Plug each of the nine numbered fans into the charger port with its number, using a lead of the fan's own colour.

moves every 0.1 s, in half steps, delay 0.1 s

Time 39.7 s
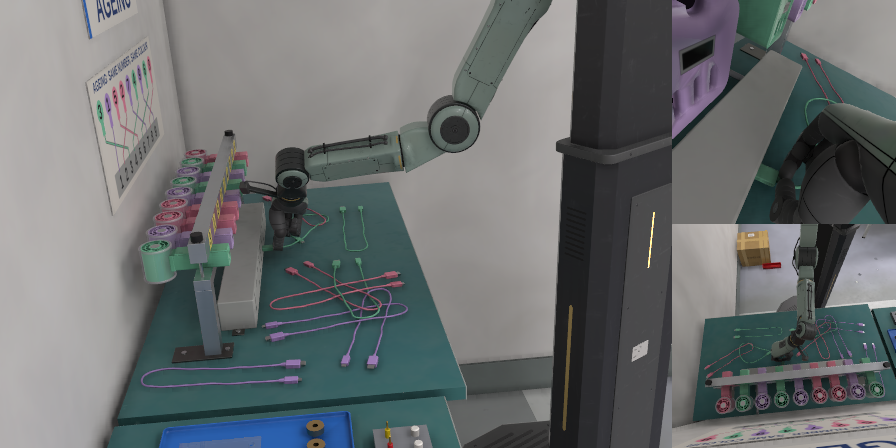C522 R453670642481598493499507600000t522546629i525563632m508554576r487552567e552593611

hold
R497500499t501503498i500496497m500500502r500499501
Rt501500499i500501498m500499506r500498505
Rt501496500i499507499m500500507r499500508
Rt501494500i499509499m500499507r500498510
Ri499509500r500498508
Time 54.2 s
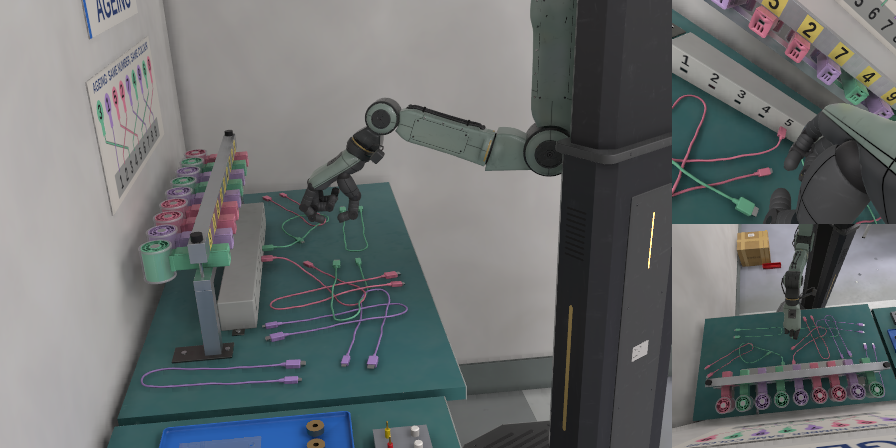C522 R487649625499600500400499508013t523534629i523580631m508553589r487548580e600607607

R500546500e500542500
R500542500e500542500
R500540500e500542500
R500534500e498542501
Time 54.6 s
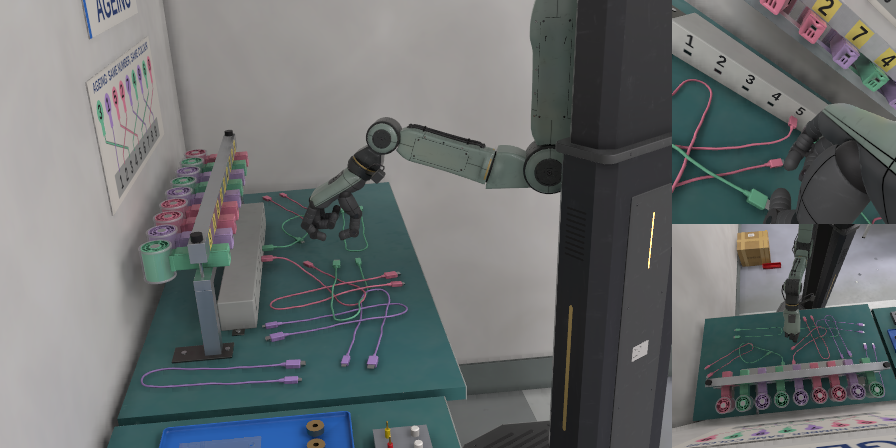C522 R487660625499600500400499508013t523534629i523580631m508553589r487548580e600617607

R500520500e498532501
hold
hold
hold
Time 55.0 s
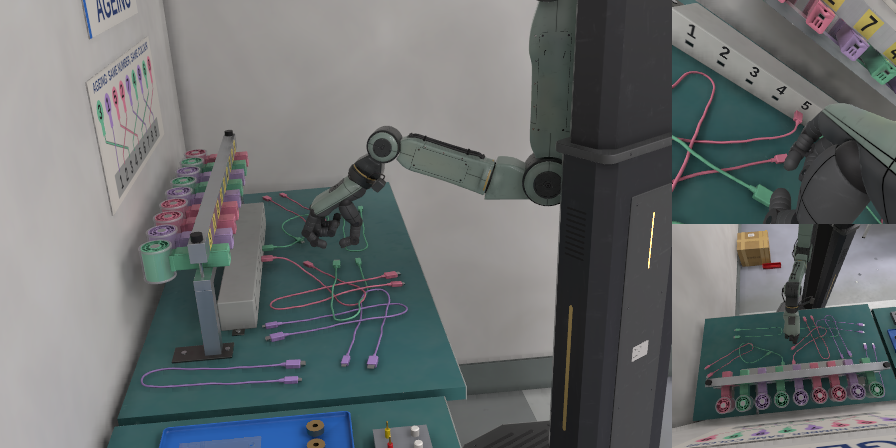C522 R487663625499600500400499508013t523534629i523580631m508553589r487548580e600623607

hold
R503516501500498500500
R503532501499494498500
R503538501499492498500
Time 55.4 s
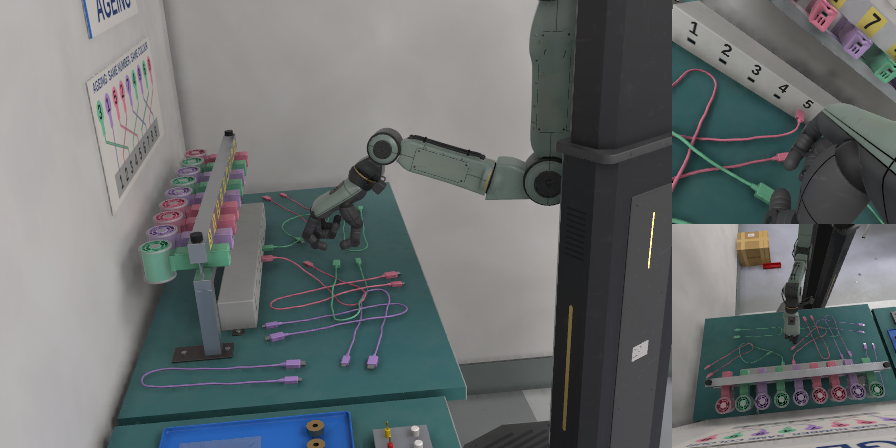C522 R487666625500600500400500507013t523534629i523580631m508553589r487548580e600623607

R503534501500492500500
R503528501
R503522501
R500516500
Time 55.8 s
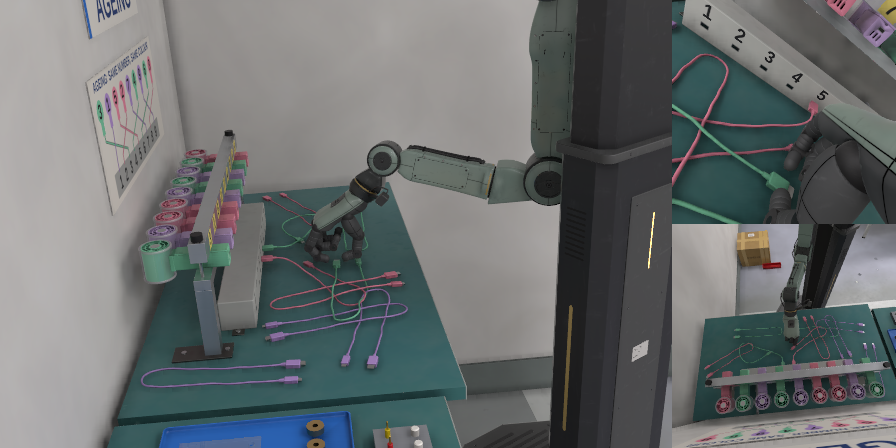C522 R488673625500600500400500502013t523534629i523580631m508553589r487548580e601623607

R500512500
hold
hold
hold
Rt499504500i500496500
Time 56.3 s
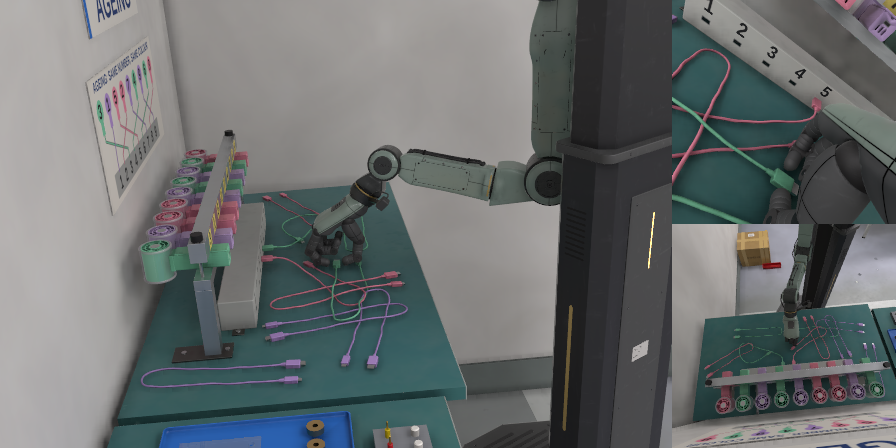C522 R488675625500600500400500503013t523534629i523580631m508553589r487548580e601623607

Rt500505500i501495500
Ri501495500
Ri501495500
Ri500495500
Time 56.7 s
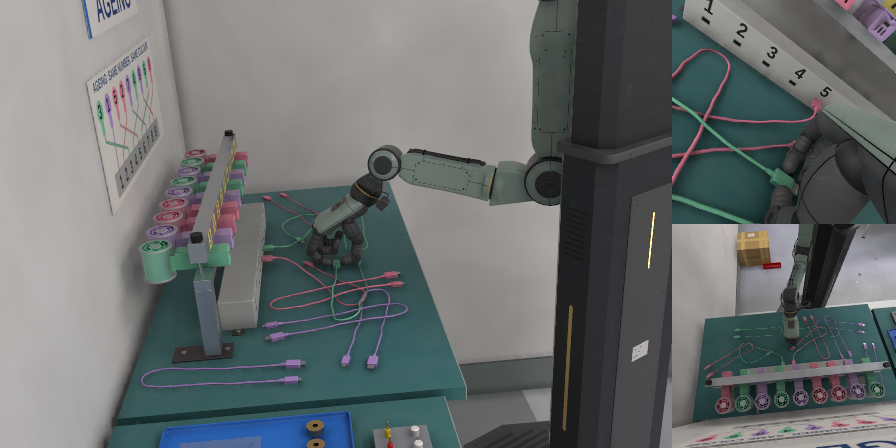C522 R488674625500600500400500503007t522538629i524575631m508553589r487548580e601623607

Rt500501500i500495500
Rt500502500i500497500
Rt500499499i500498499
Rt500502498i501497498m500500497r500500497
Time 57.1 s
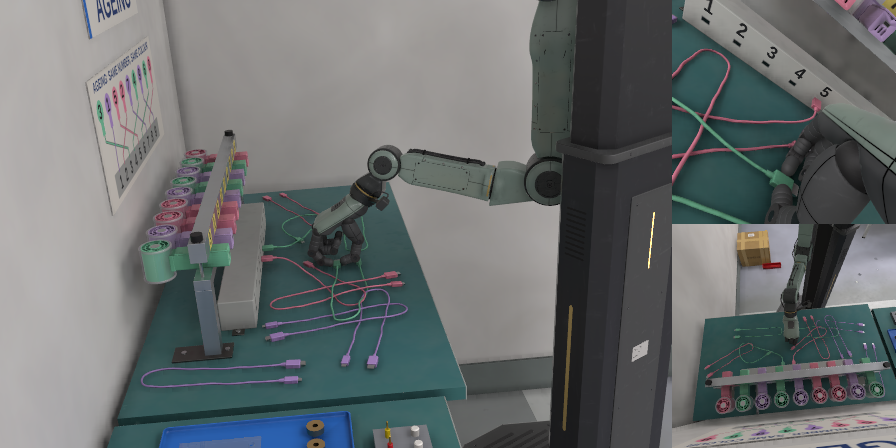C522 R488674625500600500400500503004t522539629i524571631m508552589r487548580e601623607

Rt500504497i501495496m500500496r500500496
R500498500i501495497
R500490500t501506498i501494498m500500496r500500496
R500484500m500500496
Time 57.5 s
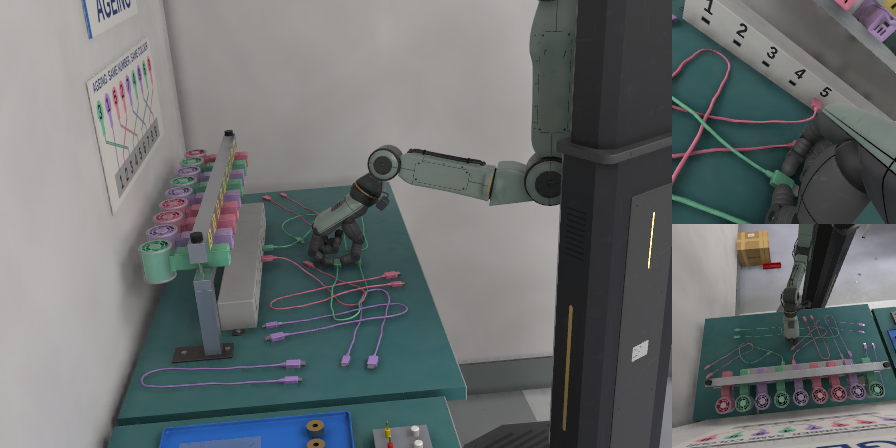C522 R488674625500600500400500503004t522539628i524570630m508553586r487548576e601623607

R500482500m500500496r500500497
R500484500m500500496r500501497
R500486500
R500490500m500500496r500501497
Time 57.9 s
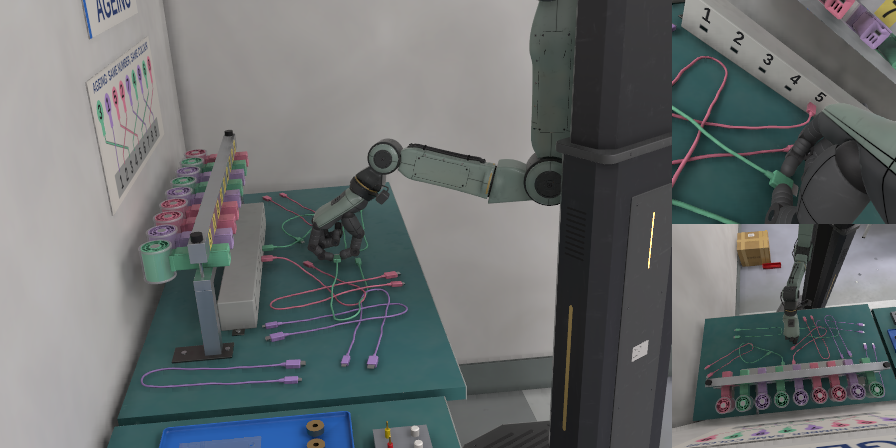C522 R488670625500600500400500503003t523539628i524570631m508553581r487549572e601623607

R500496500
Rm500501497r500501497
hold
hold
R499492503500492500500r500501499
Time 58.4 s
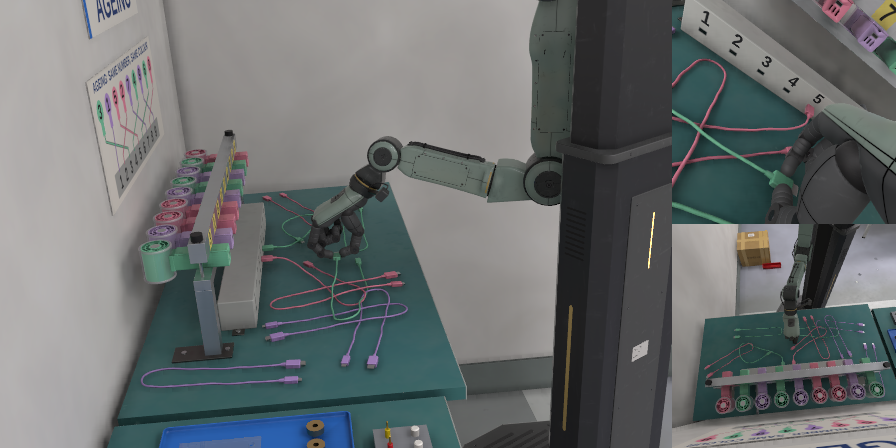C522 R488670625500600500400500503004t523539628i524570631m508554577r486550568e601623607

R496486506500482500500
R494488511500470500500
R493494514500460500500
R491498515500452500500
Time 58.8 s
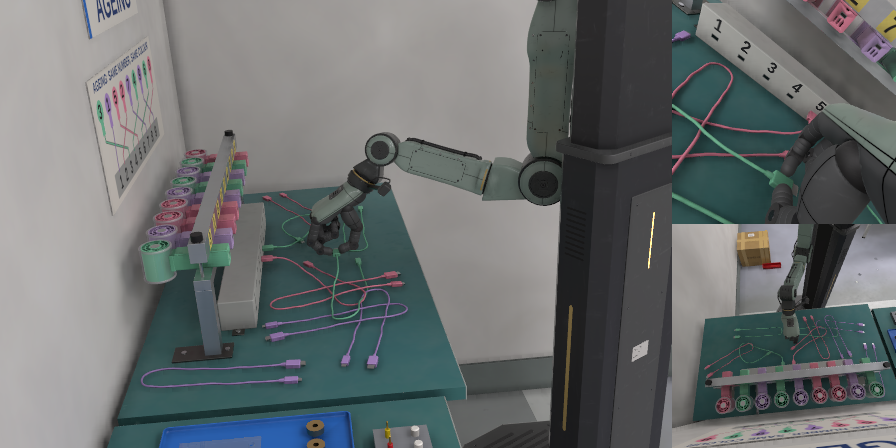C522 R487668626500600500401500489004t523539628i524570631m508554576r486551568e598623608

R491500515499444498500
R492502516499438498500
R490500517499436498500
R490500517499436498500
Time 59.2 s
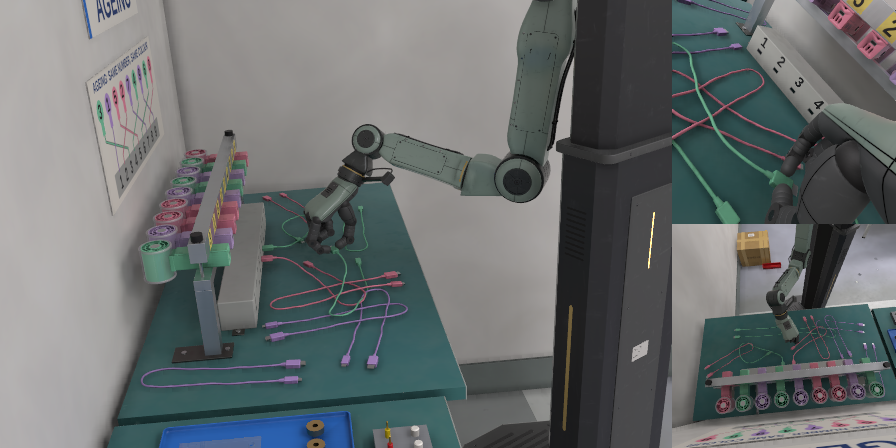C522 R485668629500600500413500450004t523539628i524570631m508554576r486551567e586622613

R491502519499438498500
R491502519499436498500
R490502517499438498500
R492502516499442498500
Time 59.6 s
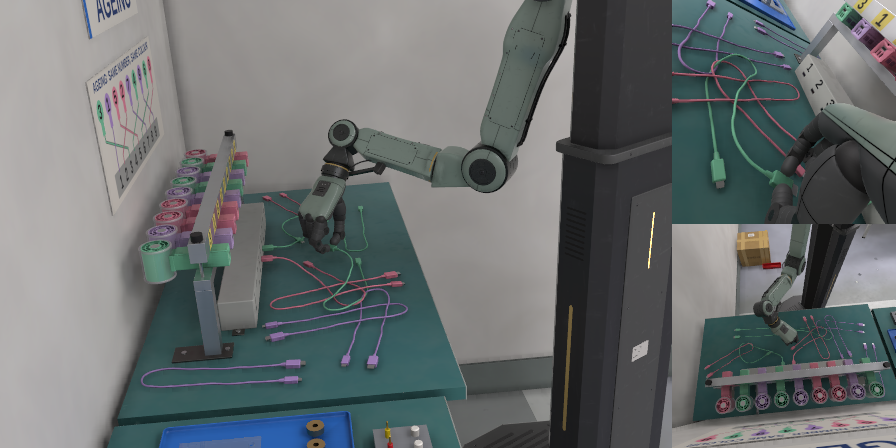C522 R483668633500600500447500415004t523539628i524570631m508554576r486551567e571619622

R493502514499446498500
R495504513500454500500
R496508510500464500500
R497516508499478498500
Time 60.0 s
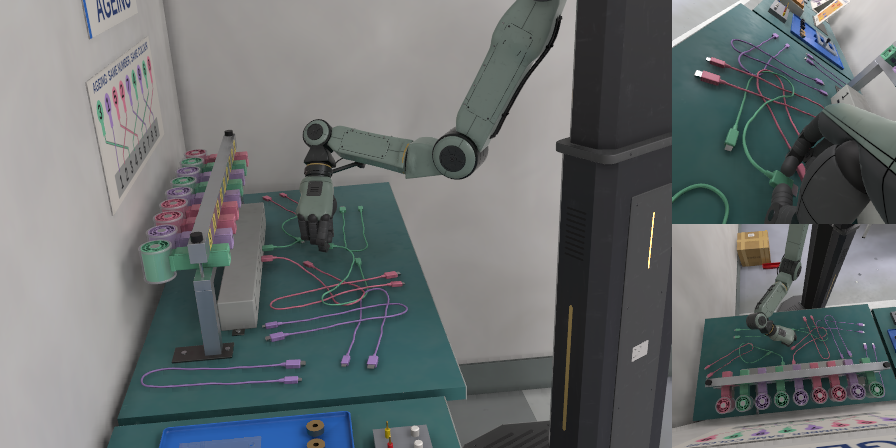C522 R482669636500600500485500401004t523539628i524570631m508554576r486551567e558613628

R496522506500490500500
R499522503500496500500
R501518502
R500510500
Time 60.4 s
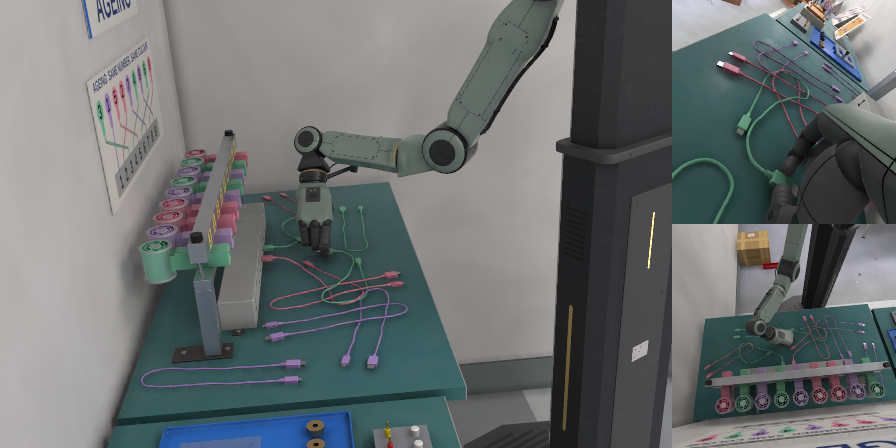C522 R481673638501600500496500400004t523539628i524570631m508554576r486551567e553610630

R500506500
hold
hold
Rt500504499i501495498
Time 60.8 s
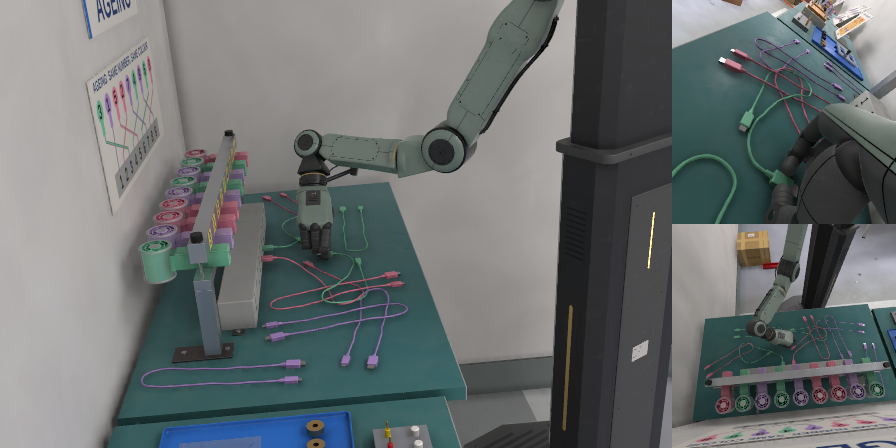C522 R481675638501600500496500400004t523539628i524570631m508554576r486551567e553610630

Rt500501499i500498499
Rt500499500i500501500
hold
Rt500499500i500501500
Rt500499500i500501500
Rt500496500i499503500
Rt500492501i499510500m500499504r500499503
Rt500494501i499508500m500499508r500498507
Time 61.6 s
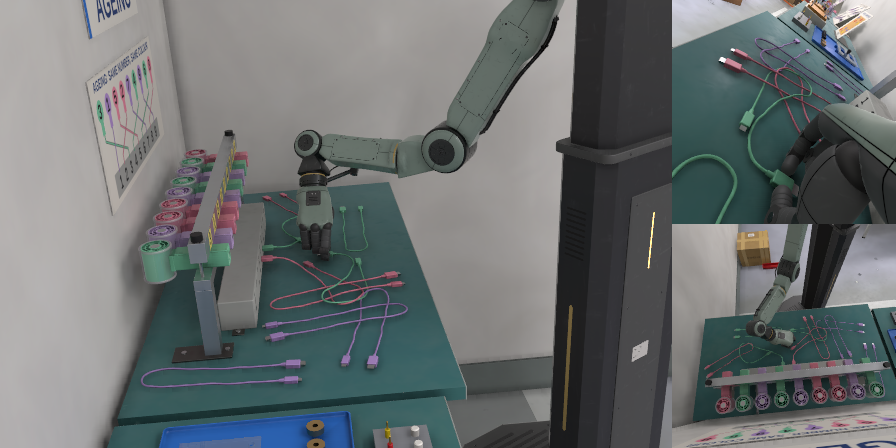C522 R481675638501600500496500400007t523536628i524572631m508554576r486551567e553610630

Rt500498501m500498509r500497508
R500498500t500502500i500501500m500500507r500498508
R500492500m500500505r500499505
R500482500m500501504r500500504
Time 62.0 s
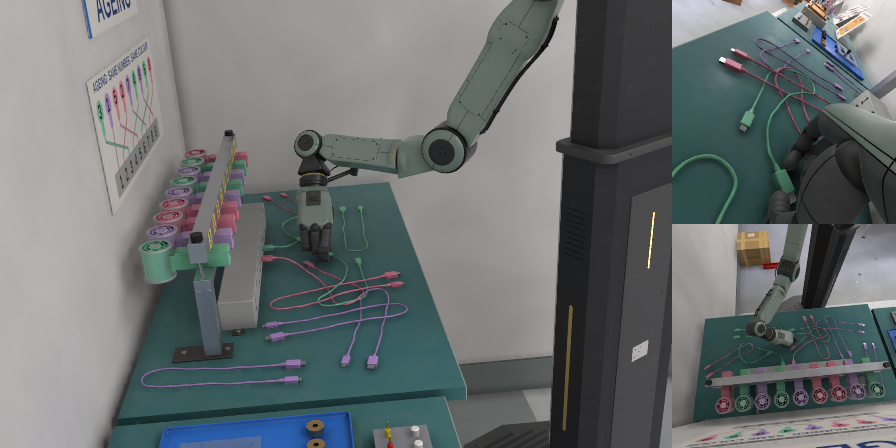C522 R481675638501600500496500400015t523531629i523580631m508552586r487548576e553610630

R500474500
R500470500
R500480500
hold
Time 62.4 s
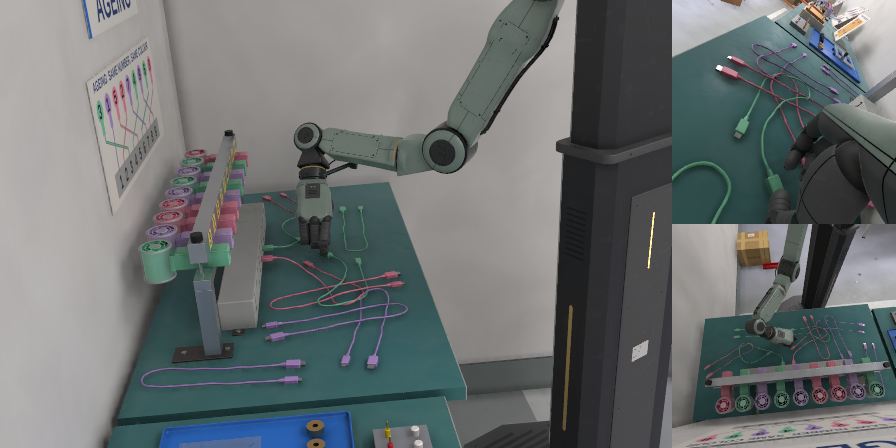C522 R481670638500600500496500400015t523533629i523580631m508553589r487548580e553611630

hold
B499500500
B491500500
B479500500
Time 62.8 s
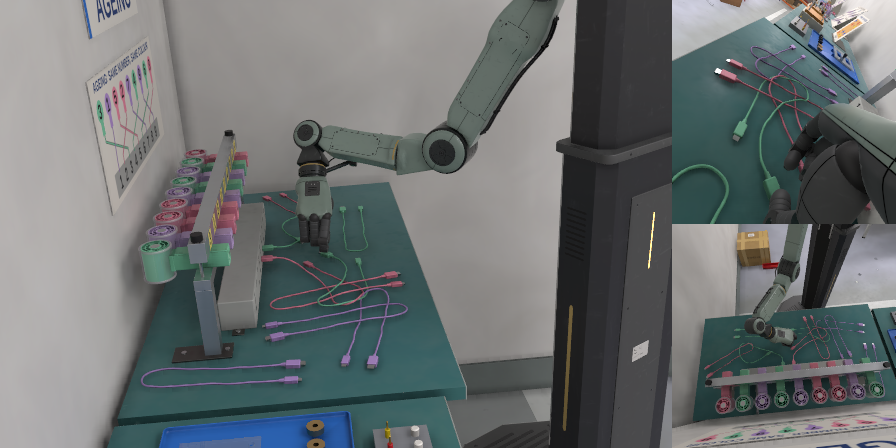C522 R481669638501600500496500400015t523533629i523580631m508553589r487548580e553610630

B470500500
R504496494503500501500 B471500500
B481500499
hold
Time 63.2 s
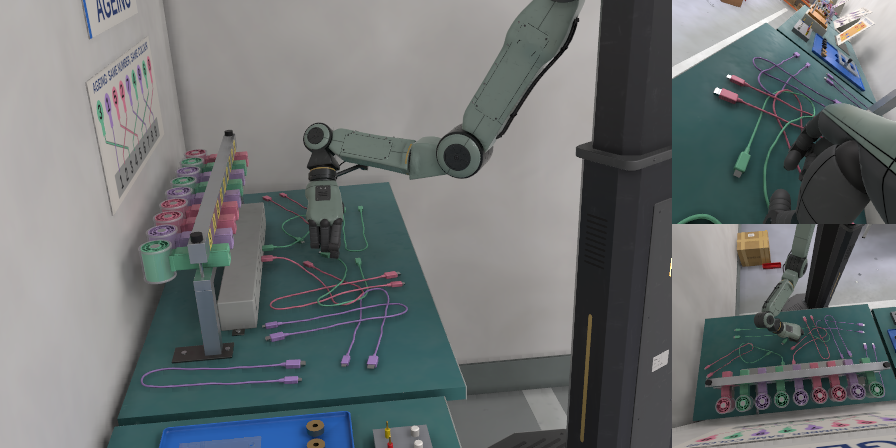C522 R488668627500600501496501400015t523533629i523580631m508553589r487548580e559611621

hold
hold
hold
hold
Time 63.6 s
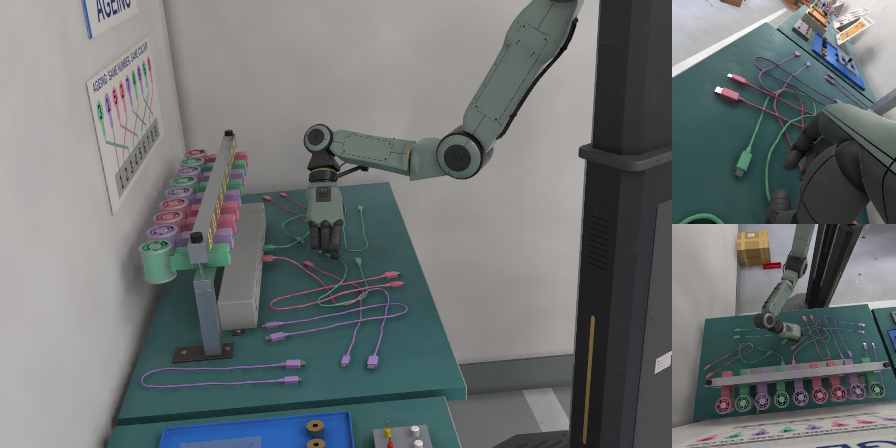C522 R488669628501600500496500400015t523533629i523580631m508553589r487548580e560611620

hold
hold
hold
hold
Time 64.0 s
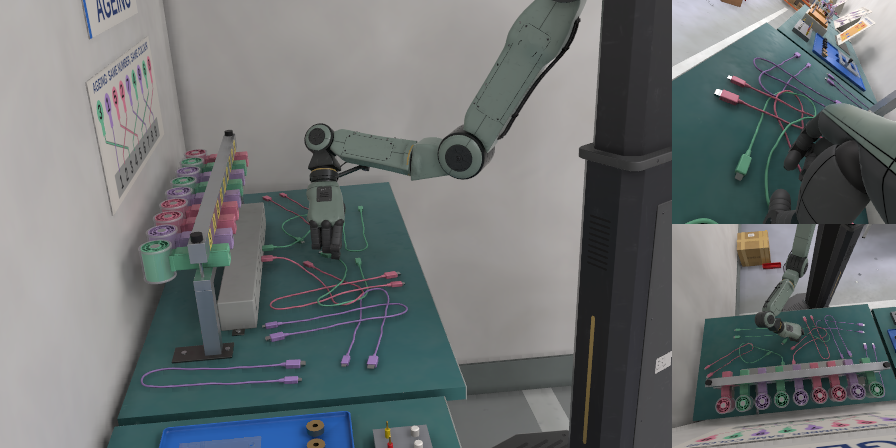C522 R488669628501600500496500400015t523533629i523580631m508553589r487548580e560611620

hold
R500498500500514500500t499503500i500496500
R500498504499528498500t499504500i500494500
R499498507498540496500t500504500
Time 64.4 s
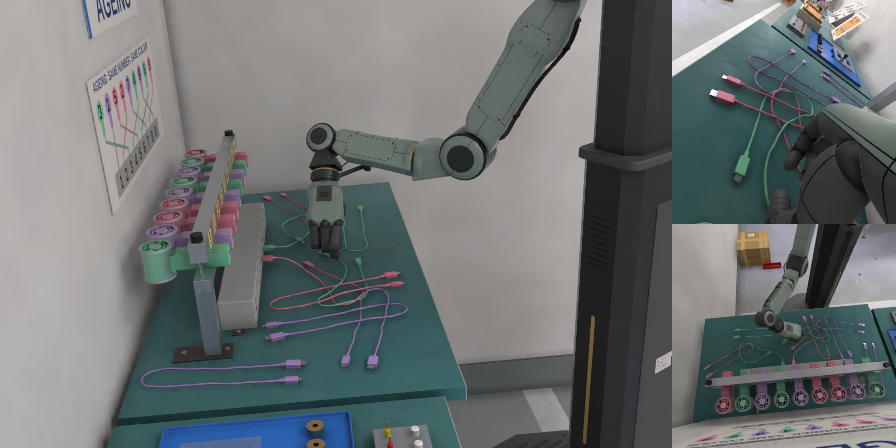C522 R488669628501600500489500401012t522534629i523578631m508553589r487548580e561611619

R498496505498548496500t500503500i500496500
R499496503498556496500
R500496504498562496500t500502500
R500496506498564496500t500502500
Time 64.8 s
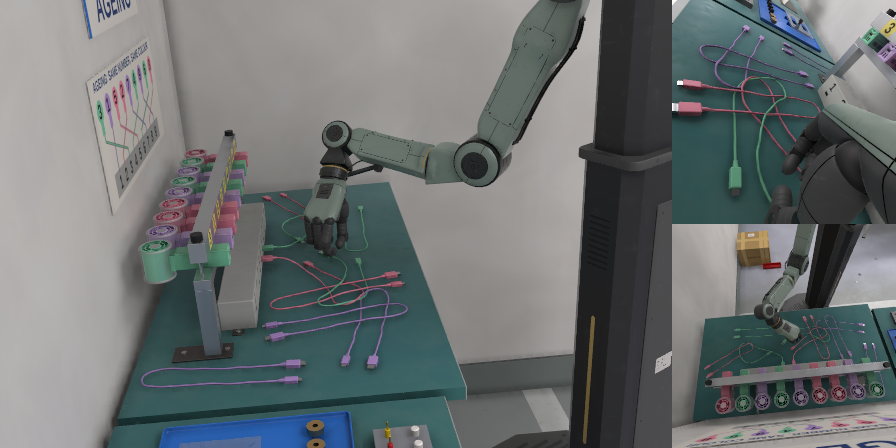C522 R488668629504600498452500412006t522538629i524573631m508553589r487548580e569615617

R499496507497564497500t500499500i500498499
R500496506497564499500t501501499i501496498m500500497r500501497
R500496506497566499500t500501500i500500499m500499500r500501500
R500496504497566499500i500501500m500500501r500500501
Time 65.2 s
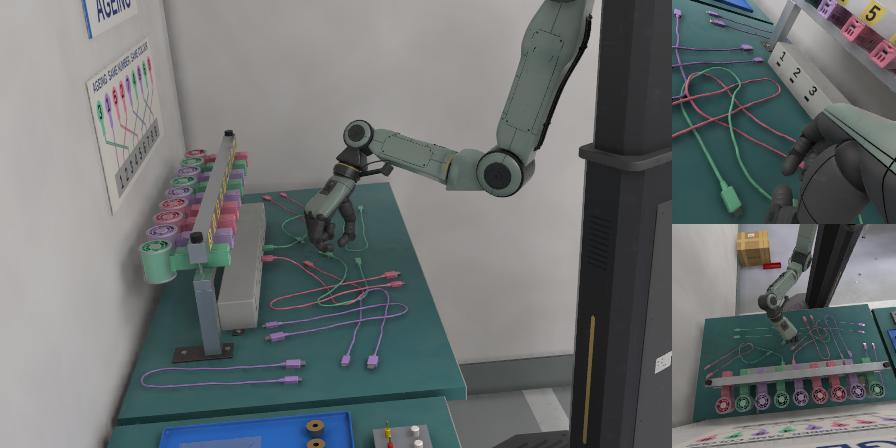C522 R488667630505600493416500445004t523539628i524571630m508553588r487549578e580619612

R500496504496564500500
R502496506496564500500
R502498506496564500500
R502498504496564500500
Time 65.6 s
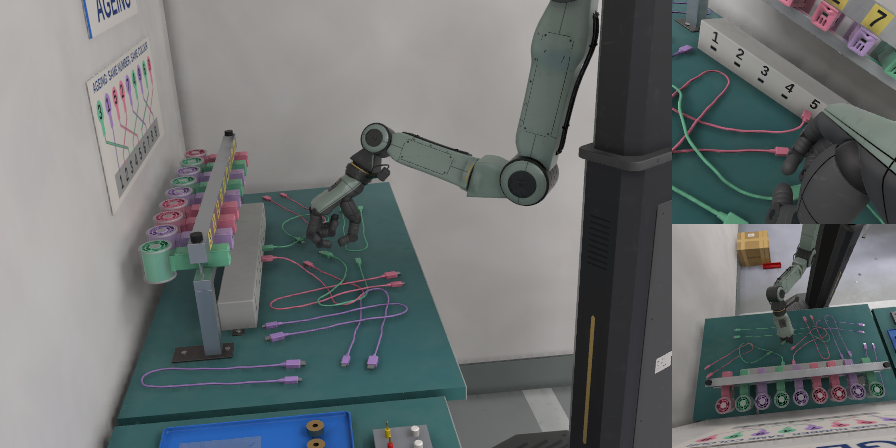C522 R488666631501599488400500492004t522540629i524573630m508553590r487548580e590622605

R502496504496562502500
R502496504498558501500
R501498502498556501500
R501498502497556503500
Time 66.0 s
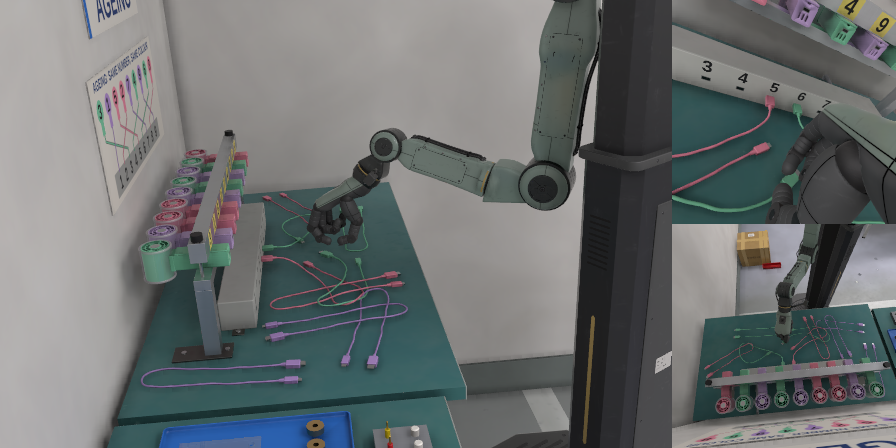C522 R487665632494599485407500538004t522540629i524573630m508553590r487548580e598623600

R503498501497556503500
R503496501497558503500
R501498502499558503500
R501498502499556503500
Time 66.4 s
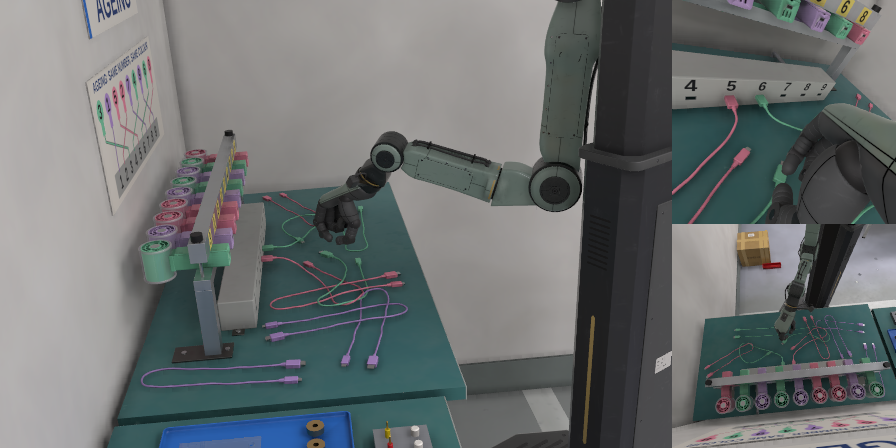C522 R488664632486598487432500573004t522540629i524573630m508553590r487548580e602623598

R500496500497558503500
R500498500497562503500
R501498502499562503500
R498496501499564503500
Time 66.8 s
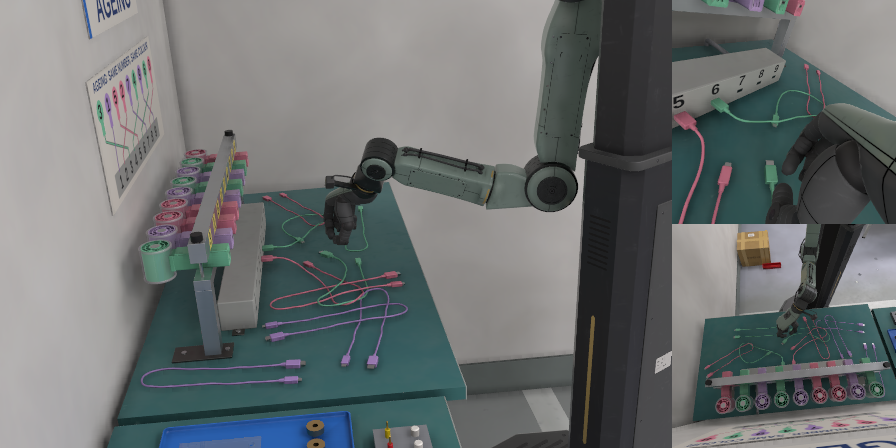C522 R487664633478597494471500596004t522540629i524573630m508553590r487548580e598623598

R498498501499564503500
R498498501500564504500
R500500500502564504500
R499500498501564502500
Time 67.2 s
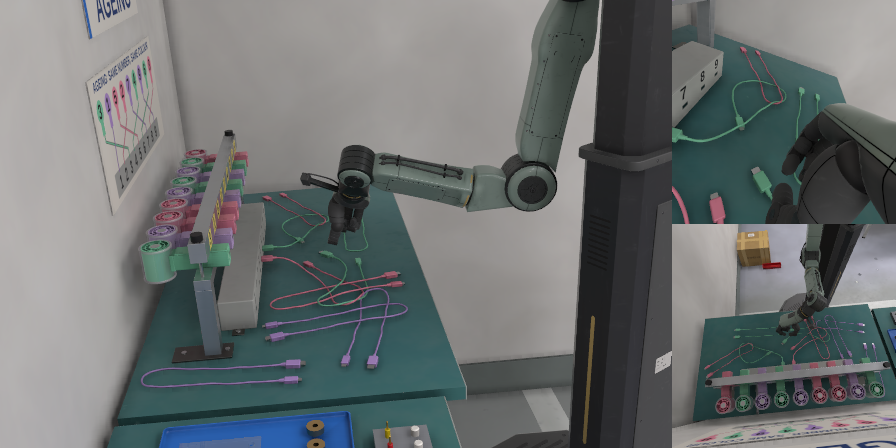C522 R487663634473596506520500598004t522540629i524573630m508553590r487548580e588622598

R497500499501560502500
R496502502501552502500
R498508501500542500500
R498514501500532500500
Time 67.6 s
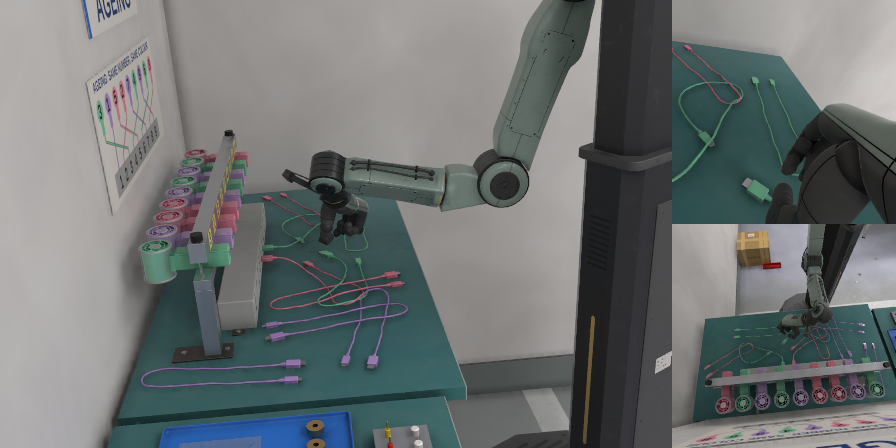C522 R487663635475595518558500581004t522540629i524573630m508553590r487548580e574618597

R500524500500518500500
R500530500
R500520500
R500506500
